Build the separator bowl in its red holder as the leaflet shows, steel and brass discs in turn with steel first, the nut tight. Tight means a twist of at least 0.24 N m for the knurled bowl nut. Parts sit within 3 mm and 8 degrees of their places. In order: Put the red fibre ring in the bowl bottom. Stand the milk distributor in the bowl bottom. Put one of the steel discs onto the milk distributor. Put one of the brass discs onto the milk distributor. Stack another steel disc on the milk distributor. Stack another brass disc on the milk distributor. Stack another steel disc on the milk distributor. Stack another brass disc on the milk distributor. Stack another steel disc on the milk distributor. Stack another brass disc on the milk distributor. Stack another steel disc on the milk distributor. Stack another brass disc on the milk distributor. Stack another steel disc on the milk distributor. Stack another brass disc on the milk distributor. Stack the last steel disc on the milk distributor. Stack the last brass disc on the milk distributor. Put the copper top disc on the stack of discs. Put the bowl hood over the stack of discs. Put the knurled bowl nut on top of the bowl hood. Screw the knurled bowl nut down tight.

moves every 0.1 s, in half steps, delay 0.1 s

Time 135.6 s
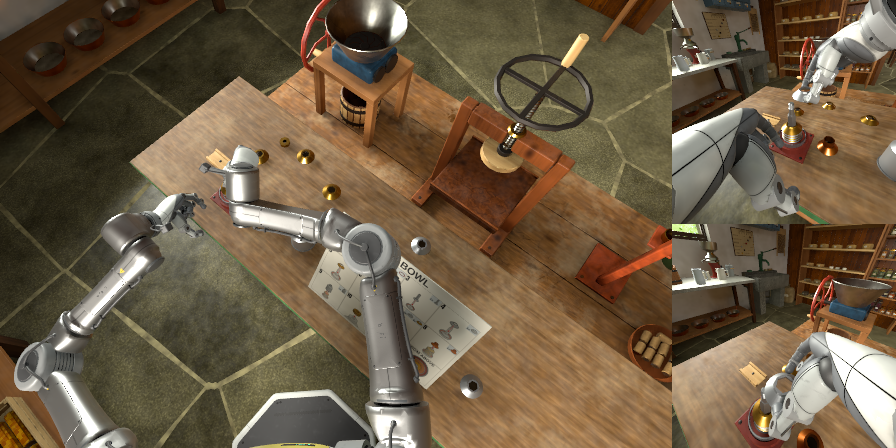C566 R427741399452586514531502595031t514518625i516582624m507549568r489546560e518688316 L407752367550586503506500400042t512489631i516409632m507453580r489457571e338738268

R469508507t503528491
R465530508500500498500t503528491
R471552507t503528491e447544493
R484564504t503528491e461548496
R496564498t503528491e482548498
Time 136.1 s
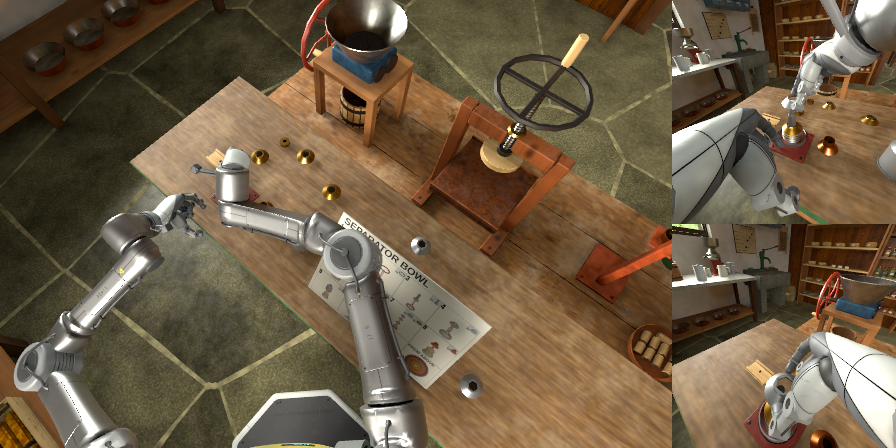C566 R419747401453587514531502595031t514518625i516582624m507549568r489546560e508693315 L406752367550586503506500400042t512489631i516409632m507453580r489457571e338738268

R504554498t503528491e488538499
R504546498t502528491
R502538498t502528491
R502536496t502522494i504479493
R504522496t500509498i501492498
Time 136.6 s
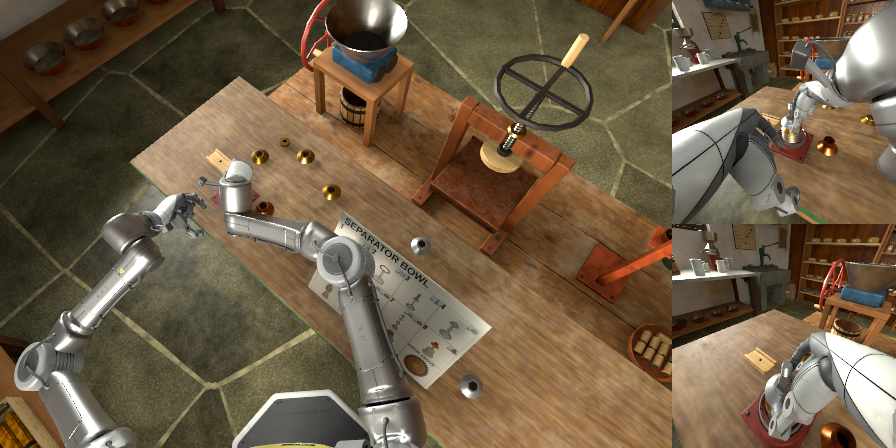C566 R419762402452587514531502595031t514518625i516582624m507549568r489546560e505703315 L407752367550586503506500400042t512489631i516409632m507453580r489457571e338738268

R504508496t500499500i499500500
Rt500499501i499501501
R502498498t500499501
Rt499497503i500503503m500499502r500499502
R504496498t498494505i500507506m500499506r500499505
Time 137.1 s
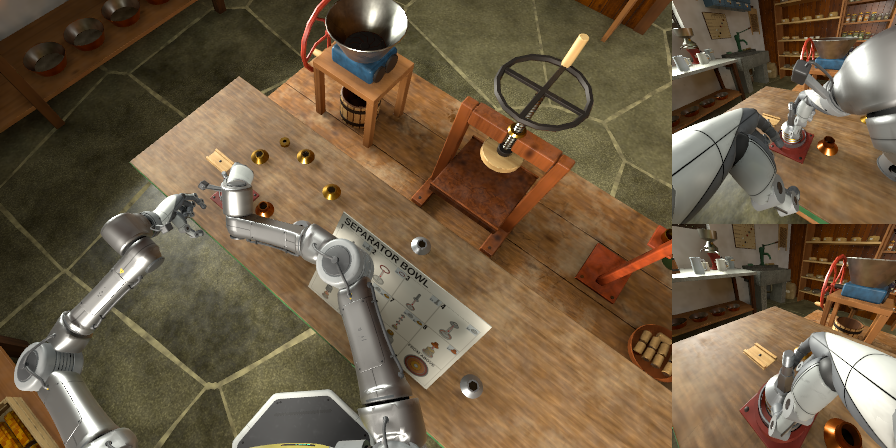C566 R419766402452587514531502595032t514517626i516583625m507549568r489546560e505705315 L407752367550586503506500400042t512489631i516409632m507453580r489457571e338738268

R510476495t498492505m500498508r500498508
R517454492500498500500t499496502m500499508r500498507
R535434488500494498500i500501501m500500506r500499505e541452508
R553424484497490494500t501503498i500499499m500501504r500499504e555440508 L506498497
R571424485495484490500t501505497i500498500r500500502e565434505 L523502508
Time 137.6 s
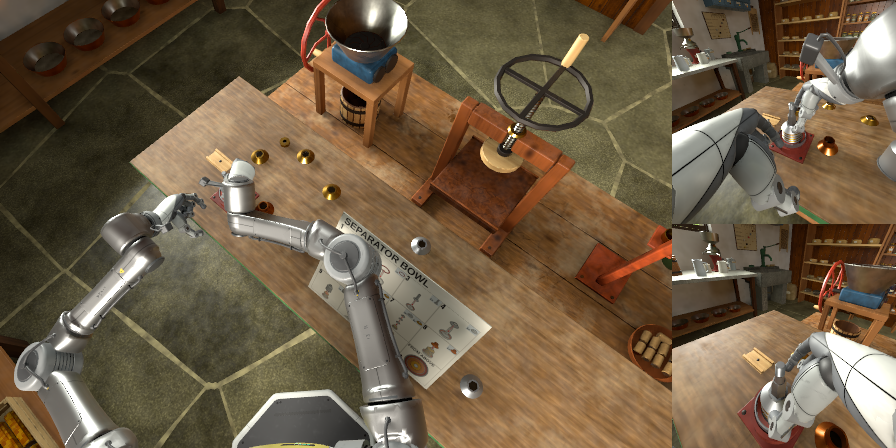C566 R422758401453587513530501596042t512511631i516591631m507547578r489544569e511699316 L407752367550586503506500400042t512489631i516409632m507453580r489457571e338738268

R581432484495476486500t501509497i501493500m500500499r500500499e574436498 L544506520t500499499i500501499
R593442484495474486500t500500499i500499499m500500501r500500501e580444496 L570508533t500497499i500502500
R597450484495476488500t500503500i501495499m500500499r500500499e582454492 L589512541t501488499i501512499m500500498r500499498
R601456483493478493500t500508500i501490498m500500497r500501497e587462485 L599514544t500499497i500501497m500501500r500499500
R605464481493480495500t500497500i500502499m500500501r500500501e589472483 L601516544500500500500t500494499i501506499m500500499r500500499
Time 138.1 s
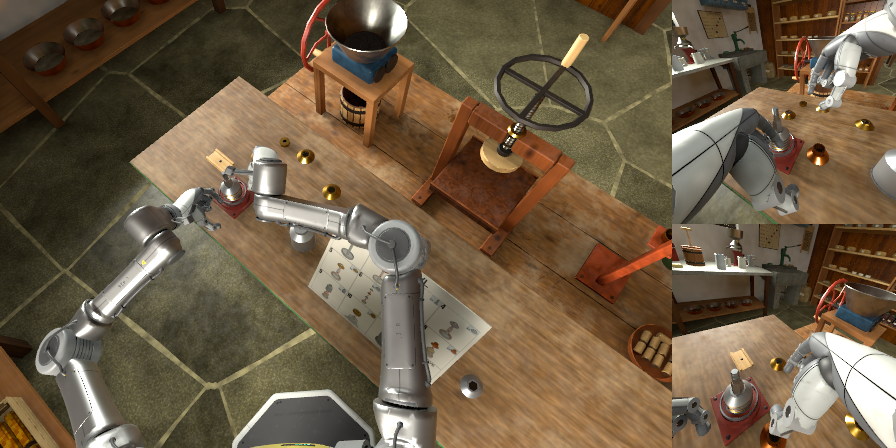C566 R444741397461592502512502599034t513516628i517586630m507547579r489543571e533682316 L420754374550586502505499400036t513485630i516413632m507453580r489457571e348741277

R607472481496482496500e588478479 L601516544t500486497i501513497m500500497r500500497
R607476481496484498500e586484475 L601516546t500502500i500498500m500500501r500501501
R609482481496486498500e582490473 L599518546t499508499i499492499r500500502
R609488481496486498500e579494470 L599516546
R609494481498486500500e577500468 L601516544500500500500
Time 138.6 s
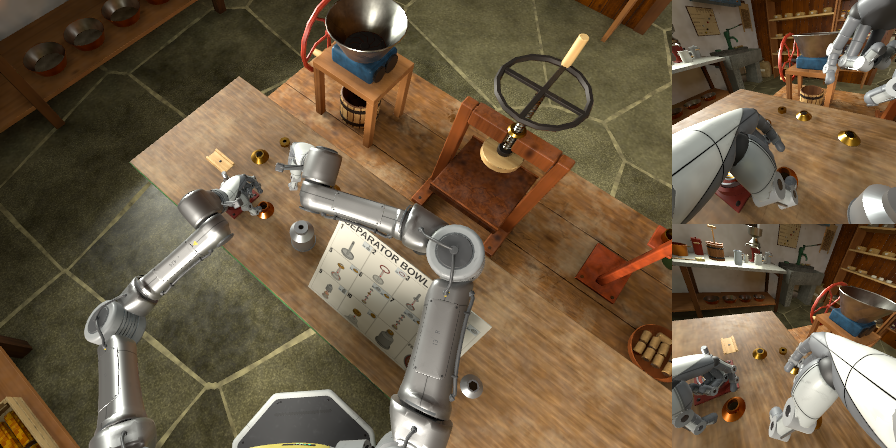C566 R472734392464593493496506600038t513514628i517588629m507547580r489543572e558675309 L447759386550586501505499400030t514482628i517416630m507453580r489457571e370743292

R609498481498488500500 L601518544
R606500479498490500500 L599522544
R604504477498490502500 L597522542
R604508477498488502500 L593526541
R604512477498490502500e556514462 L588530537
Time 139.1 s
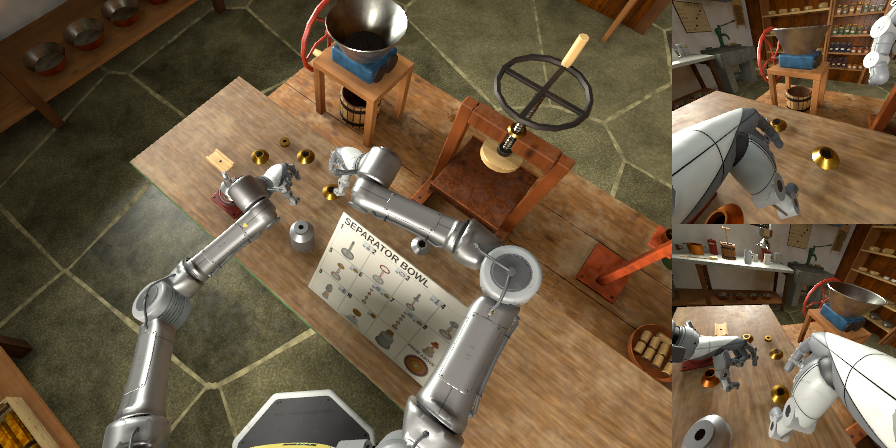C566 R501734387464592488485507599038t513513628i517588629m507547580r489543572e580676298 L474765399550587500504497400038t513487627i516412629m507453580r489456572e397740302

R602516475498490502500e550512463 L569530527
R600520474498490502500e548516461 L546526515
R598522472498490502500 L521516506
R596526472498492504500
R595534470498492504500
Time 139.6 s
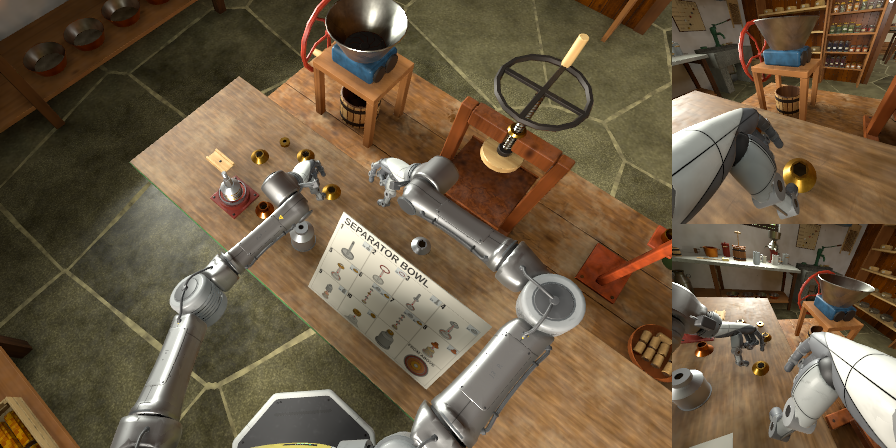C566 R529740380462591484476507597038t513513628i517588629m507547580r489543572e596680285 L491773406550587500505498400038t513487627i516412629m507453580r489456572e417736304

R593540468500490504500 L498498496500500500500
R591544466500490504500 L498498496
R589548467500492504500e525528473
R581556463501492506500e522532478
R574562460501490506500e520538478
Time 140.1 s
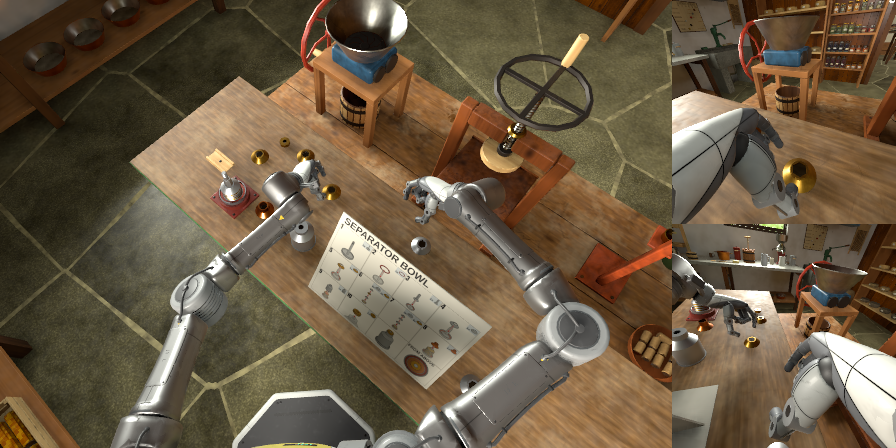C566 R555751372460589481468505595038t513513628i517588629m507547580r489543572e606687274 L491773406550587501505498400038t513487627i516412629m507453580r489456572e417736304

R564568459501490506500e516544484
R550570463501490508500e509542493
R529564469501492506500
R508548479
R497526486500498500500
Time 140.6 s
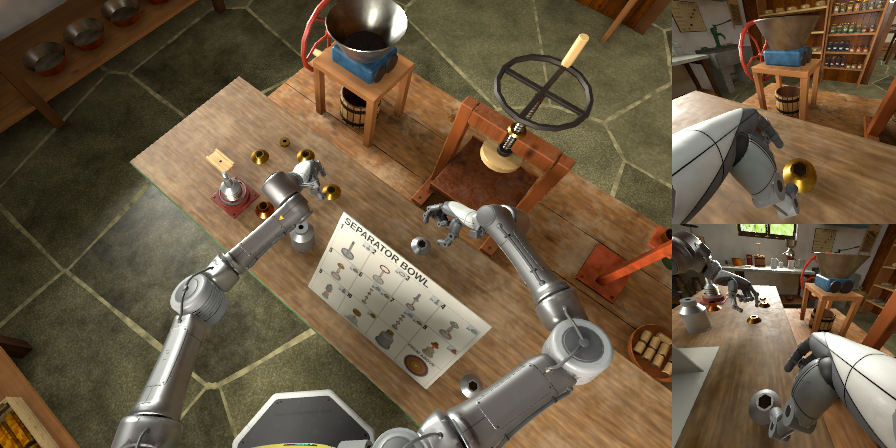C566 R570769363455587479460502592038t513513628i517588629m507547580r489543572e611696269 L490773406550587501505498400038t513487627i516412629m507453580r489456572e417736304

hold
R496496498500500500500
R498496498
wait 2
R496496498 L498496496
R494496499 L496496496
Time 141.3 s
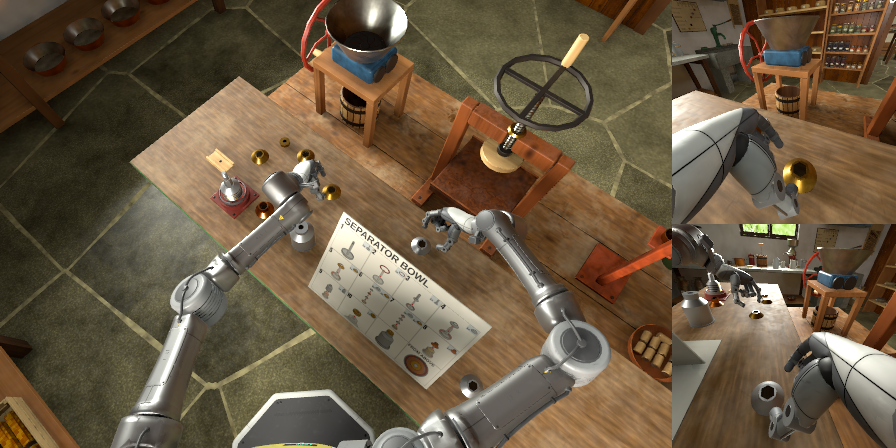C566 R570773361455587478459502591038t513513628i517588629m507547580r489543572e611698268 L490773406550587501505498400038t513487627i516412629m507453580r489456572e417736304

hold
hold
hold
L508512495
L516528496
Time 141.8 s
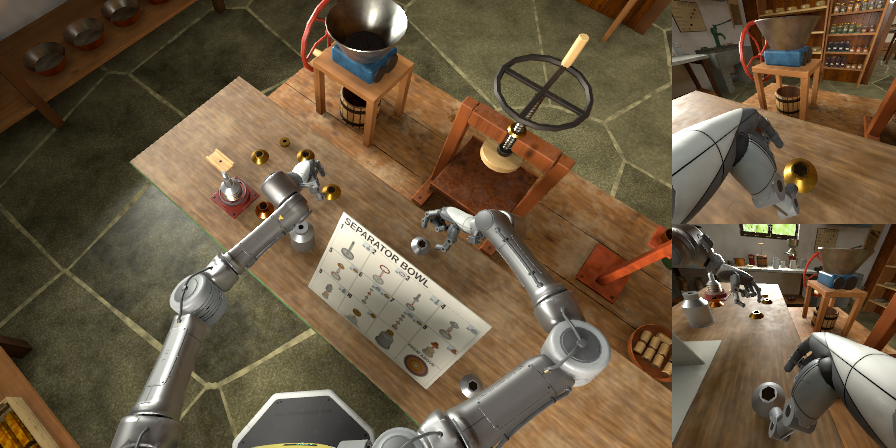C566 R569773361455587478459502591038t513513628i517588629m507547580r489543572e611698268 L490773406550587501505498400038t513487627i516412629m507453580r489456572e417736304

L522538498500502500500
L524540498
L520534496
L514524497t500498498i500501498
L508516495t501494495i500504495
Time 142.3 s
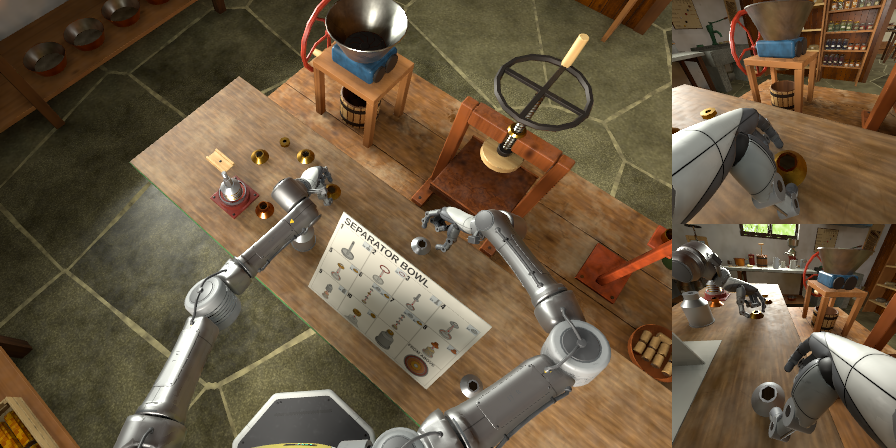C566 R569773361455587478459502591038t513513628i517588629m507547580r489543572e611698268 L496782406550587500504498400038t513487627i516413629m507453580r489456572e425738303

L504516496i500505495
R498500500 Li500506497
L500508496i500506499
Lt500501503i500502500
Lt500492503i501510498m500500498r500500498
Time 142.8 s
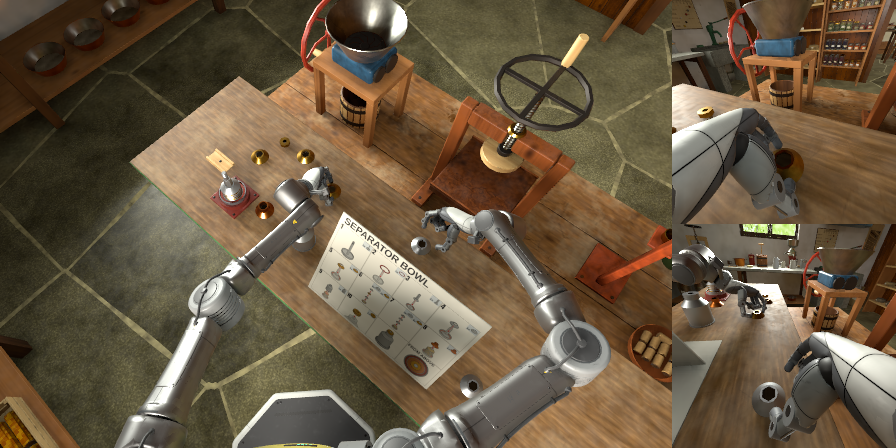C566 R569773361455587478459502591038t513513628i517588629m507547580r489543572e611698269 L497783406550587500504498400031t514483622i516417623m507453580r489456572e428737303

Lt501481500i503519494m500500496r500500497
L497506494t502474496i505527490r500500497
L489490493t502474495m500500497r500500497
L477468492t502474494i504528490m500500497r500500497e465498508
L451446491t502472492m500500497r500500497e435496511
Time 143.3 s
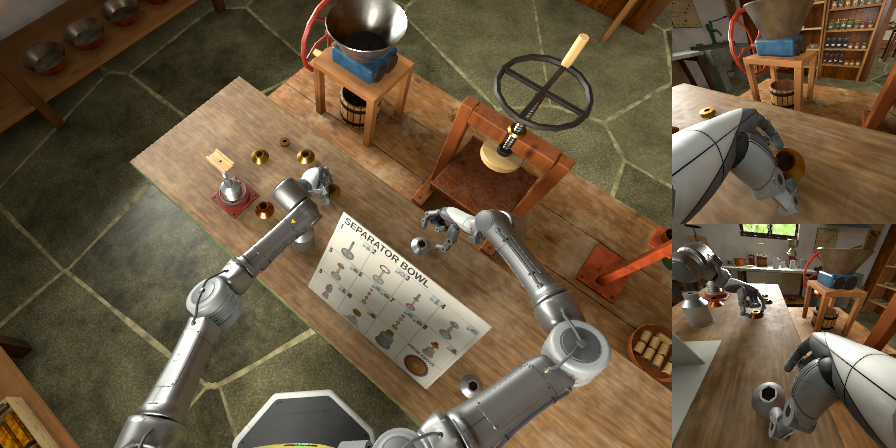C566 R569773361455587478459502591038t513513628i517588629m507547580r489543572e611698269 L496782406550587500504497400030t514482625i518419624m507453576r489456568e426738303

L426434488t503471491i503525490m500500497r500500497
L412434485t503471491m500500497r500499497
L410436485500498500500t503471491m500500497r500499497
L410436485t503471491m500500497r500499497
L410434485498498498500t503471491m500500497
